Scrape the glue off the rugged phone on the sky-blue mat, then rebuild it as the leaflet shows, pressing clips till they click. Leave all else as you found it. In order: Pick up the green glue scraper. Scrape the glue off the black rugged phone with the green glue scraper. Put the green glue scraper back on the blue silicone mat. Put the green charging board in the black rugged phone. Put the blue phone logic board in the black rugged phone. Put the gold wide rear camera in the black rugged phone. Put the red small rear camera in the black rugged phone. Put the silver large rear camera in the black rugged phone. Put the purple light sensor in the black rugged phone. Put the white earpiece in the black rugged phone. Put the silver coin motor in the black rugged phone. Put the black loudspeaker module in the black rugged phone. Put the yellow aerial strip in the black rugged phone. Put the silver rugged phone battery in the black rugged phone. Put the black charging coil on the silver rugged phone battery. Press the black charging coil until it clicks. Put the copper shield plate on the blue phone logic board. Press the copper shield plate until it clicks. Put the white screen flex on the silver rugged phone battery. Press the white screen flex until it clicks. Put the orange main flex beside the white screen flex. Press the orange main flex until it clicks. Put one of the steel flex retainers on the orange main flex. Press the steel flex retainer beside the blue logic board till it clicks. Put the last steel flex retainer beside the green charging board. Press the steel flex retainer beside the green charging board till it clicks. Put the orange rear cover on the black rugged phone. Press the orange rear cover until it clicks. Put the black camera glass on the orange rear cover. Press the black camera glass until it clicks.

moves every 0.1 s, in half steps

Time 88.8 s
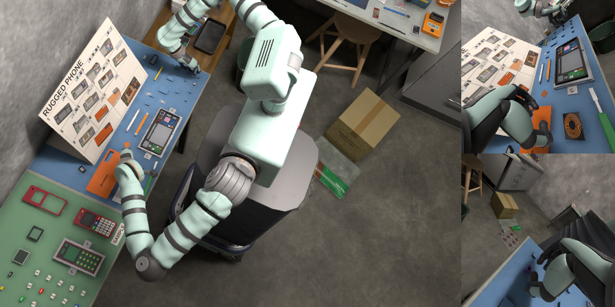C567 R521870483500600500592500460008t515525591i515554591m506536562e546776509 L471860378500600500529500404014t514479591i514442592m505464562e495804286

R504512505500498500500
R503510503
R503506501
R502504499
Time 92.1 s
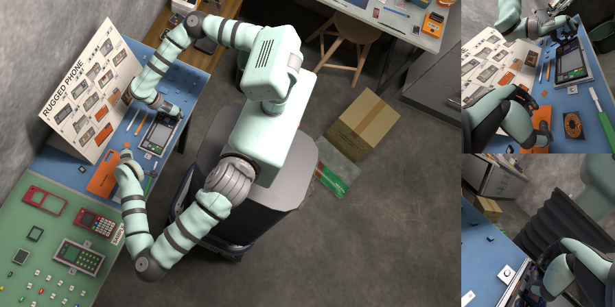C567 R508869431517599503591486461003t514528591i515548592m506537558e522790478 L471860378501600500529500404014t514479591i514442592m505464562e495804286

hold
hold
hold
R502500499506506493500e500514489
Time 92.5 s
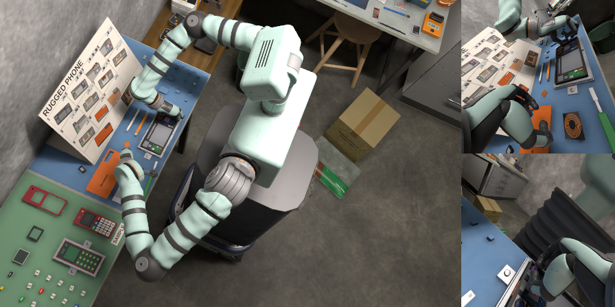C567 R508869431516599503591486461003t514528591i515548592m506537558e522790478 L471860378501600500529500404014t514479591i514442592m505464562e495804286

R502504499512512486500
R502508499509508490500e504526485
R503508501503504497500e507524495
Re504512498
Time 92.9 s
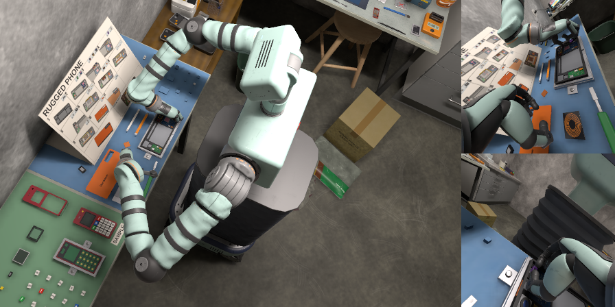C567 R509871431524597507587482455003t514528591i515548592m506537558e523795475 L471860378501600500529500404014t514479591i514442592m505464562e495804286

R505498502500500500500
hold
hold
R502494499
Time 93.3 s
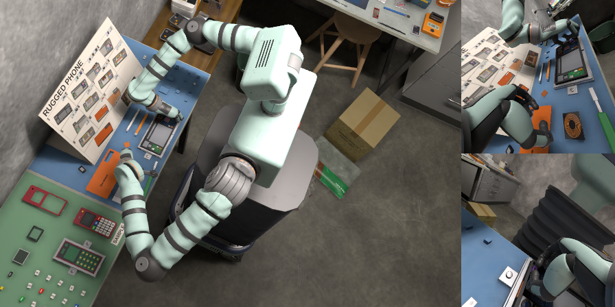C567 R509871431524597507587482455003t514528591i515548592m506537558e523795476 L471860378501600500529500404014t514479591i514442592m505464562e495804286

R502492499500498500500
R503496501
R503502501
hold
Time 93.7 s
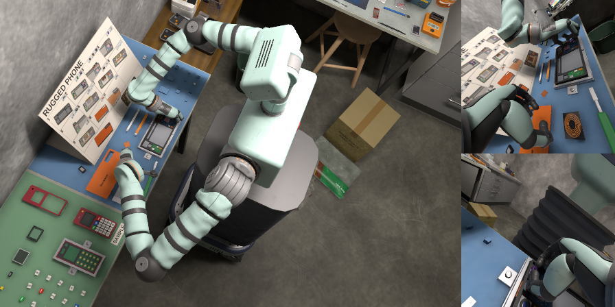C567 R509871431524597508588482455003t514528591i515548592m506537558e523795475 L471860378501600500529500404014t514479591i514442592m505464562e495804286

hold
hold
R503494501
hold
hold
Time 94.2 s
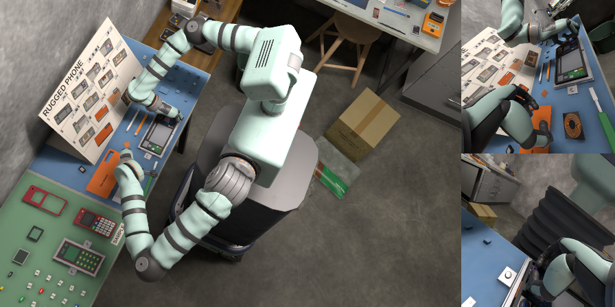C567 R509871431524597508588482455003t514528591i515548592m506537558e523795475 L471860378501600500529500404014t514479591i514442592m505464562e495804286

R503500501
hold
R503500501
hold
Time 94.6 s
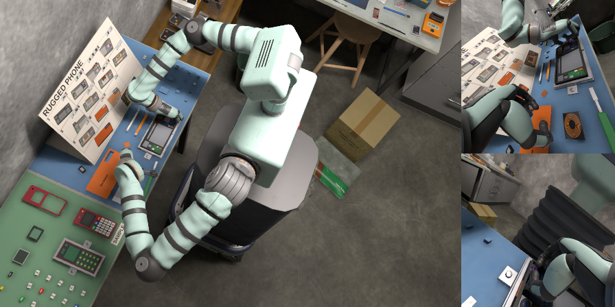C567 R509871431524597508588482455003t514528591i515548592m506537558e523795475 L471860378501600500529500404014t514479591i514442592m505464562e495804286

hold
Rt501502499
Rt500501500i500499500
Rt500499500i500501500
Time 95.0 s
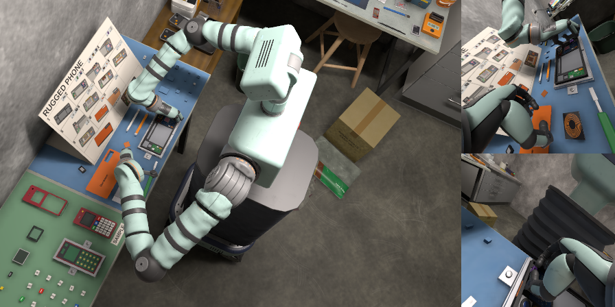C567 R509871431524597508588482455003t515528591i515548592m506537558e523795475 L471860378501600500529500404014t514479591i514442592m505464562e495804286

Rt500498500i500502500
Rt500497500i500503500
Rt500496500i499506500m500500502
Rm500500503
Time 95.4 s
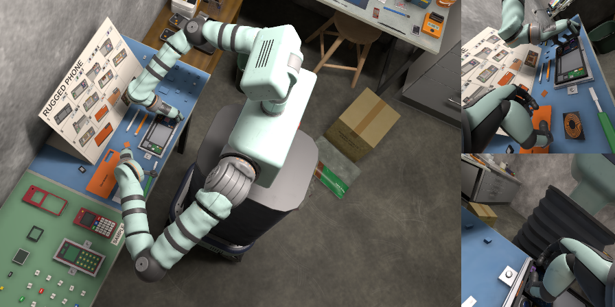C567 R509871431524597508588482455007t515525591i515551592m506537558e523795475 L471860378501600500529500404014t514479591i514442592m505464562e495804286

Ri499504500m500500503
Rm499500503
hold
R503496501
R503490501
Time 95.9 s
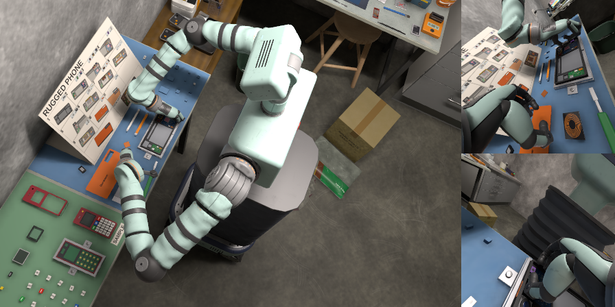C567 R509871431524597508588482455011t515523591i514556592m505537562e523795475 L471860378501600500529500404014t514479591i514442592m505464562e495804286

R502484504500502500500
R500484515499506503500
R496488530499512503500
R490494552499520503500
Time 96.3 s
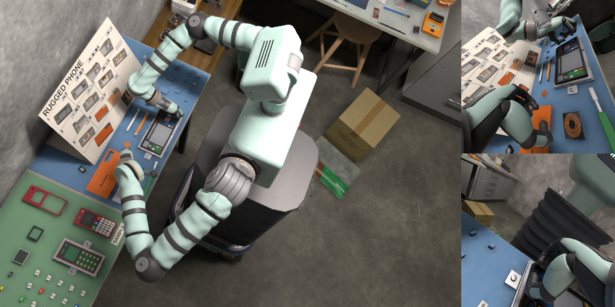C567 R508869434523597506586483451011t515523591i514556592m505537562e524793479 L471860378501600500529500404014t514479591i514442592m505464562e495804286

R484496574500528504500e535506557
R481496591499540507500
R479498598500550509500
R477498599500558511500e561502565
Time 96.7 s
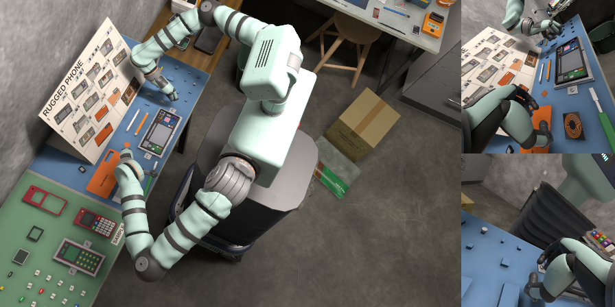C567 R503868455518598498564487425011t515523591i514556592m505537562e534793493 L471860378501600500529500404014t514479591i514442592m505464562e495804286

R477498599503564512500e568508562
R477498599505568511500e565502555
R474498596505568511500e560504544
R469496594505566511500e553508532
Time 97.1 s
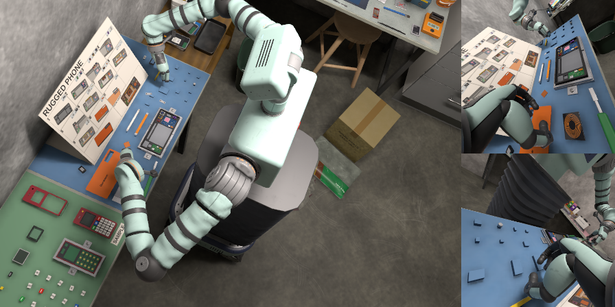C567 R497869477508599495520493402011t515523591i514556592m505537562e548794505 L471860378500600500529500404014t514479591i514442592m505464562e495804286

R463496590507566510500
R450498581508560508500
R436498569508552508500e491516489
R431502552507542506500e471522473
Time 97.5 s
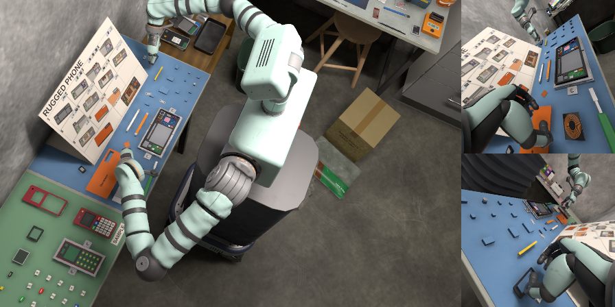C567 R485869494502600497478498403011t515523591i514556592m505537562e552796507 L471860379500600500529500404014t514479591i514442592m505464562e495804286

R434506533506532504500e457524460
R449506518505522502500e457518462
R468508507503512503500
R486504502503506501500
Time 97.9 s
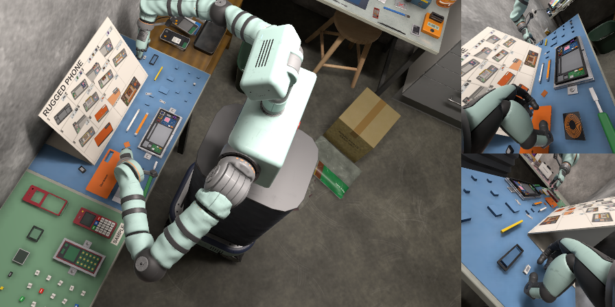C567 R475871499500600499464500407011t515523591i514556592m505537562e545800500 L471860378501600500529500404014t514479591i514442592m505464562e495804286

hold
hold
hold
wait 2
R501498497
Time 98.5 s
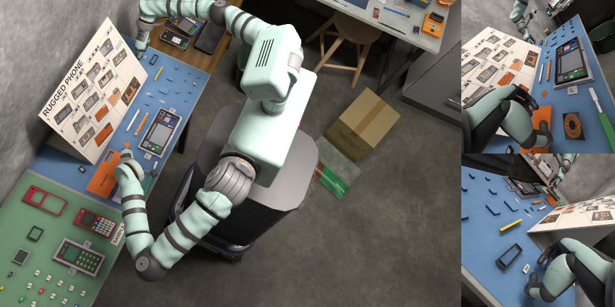C567 R475871499500600500463500407011t515523591i514556592m505537562e544800500 L471860378500600500529500404014t514479591i514442592m505464562e495804286

R500496496
hold
hold
hold
R506500499
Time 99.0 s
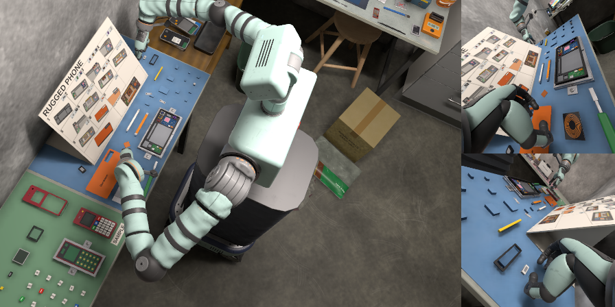C567 R474871498500600500463500407011t515523591i514556592m505537562e544800499 L471860378500600500529500404014t514479591i514442592m505464562e495804286

R508502499
R510506498501500502500
R510510498
R507510497
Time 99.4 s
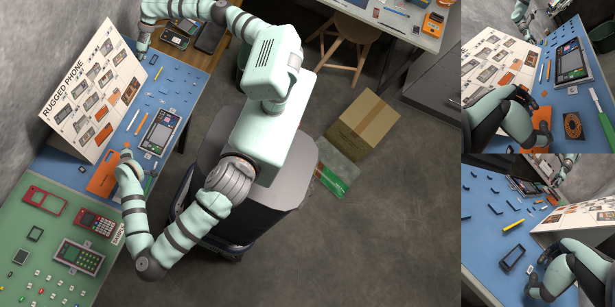C567 R476873498500600501463500407011t515523591i514556592m505537562e546801500 L471860378500600500529500404014t514479591i514442592m505464562e495804286

R506510498
R504508498
R502504499
hold
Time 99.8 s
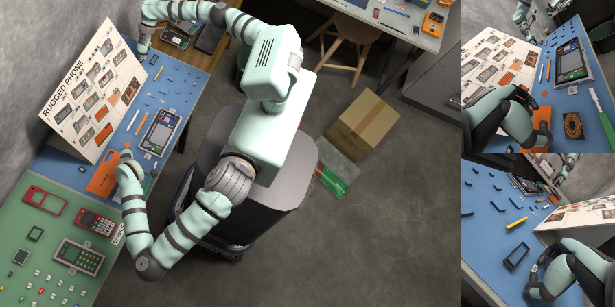C567 R476875498500600500463500407011t515523591i514556592m505537562e545802499 L471860378500600500529500404014t514479591i514442592m505464562e495804286

hold
hold
Rt500505500i501495500
hold
Ri501495500
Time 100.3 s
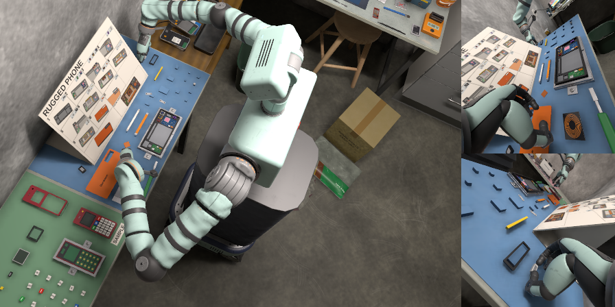C567 R476875498500600501463500407005t515527591i515552592m505537562e545802499 L471860378500600500529500404014t514479591i514442592m505464562e495804286

Ri500495500
Rt500498499i500498499
Rt500500498i500498498m500500498
R502494499t500502498i500497498m500500497
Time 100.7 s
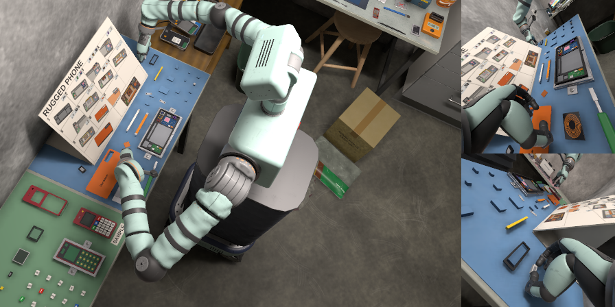C567 R476875498500600501463500407006t514526590i515550592m505537562e545802499 L471860378500600500529500404014t514479591i514442592m505464562e495804286

R504486498
R511472495500506500500m500500497
R525458492499514503500
R547458482500524504500
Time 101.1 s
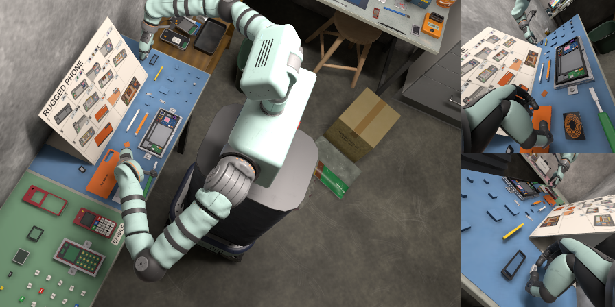C567 R478870497499600501459500409005t514526590i515550592m505537558e552799505 L470860378501600500529500404014t514479591i514442592m505464562e495804286

R567468469500538504500e603460567
R572480454500548504500
R558490442502550506500
R545496437502550506500
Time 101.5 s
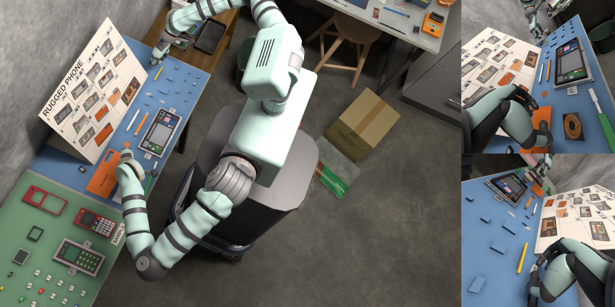C567 R492866486496600505428500431005t514526590i515550592m505537558e571790517 L471860379500600500529500404014t514479591i514442592m505464562e495804286

R536498432500548504500e524482509
R527498427498544505500e532534497
R521496428501544506500e539578483
R518498427504550505500e534604468
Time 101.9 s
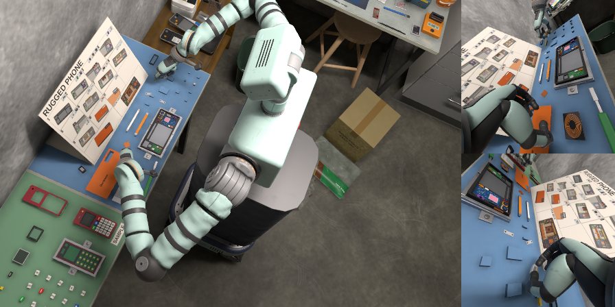C567 R498866471495600507409498459005t514526590i515550592m505537558e578795516 L471860378501600500529500404014t514479591i514442592m505464562e495804286

R517498414507562506500
R516498401507572506500
R516496395508574508500
R516500397509568505500
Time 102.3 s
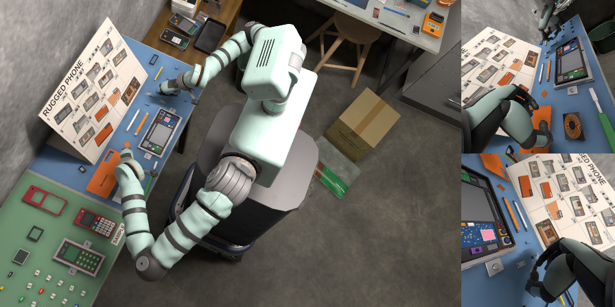C567 R501866450496599514401495509005t514526590i515550592m505537558e578823499 L471860378500600500529500404014t514479591i514442592m505464562e495804286

R515508404510558502500
R513512420507544501500
R511514445504528500500
R507512471504514498500
